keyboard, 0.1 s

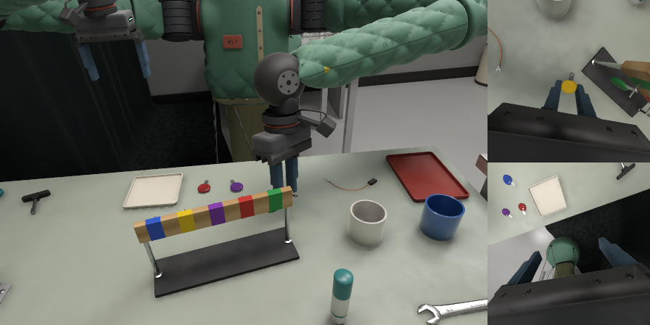R -293 229 705, 0 100 0, -100 0 8, 110. L 43 413 492, 1 98 -22, -73 -14 -67, 27. Camera 475, -5 57 82, 100 9 0

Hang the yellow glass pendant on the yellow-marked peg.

L> a10 r1 s3 k4 e1 l2 x9
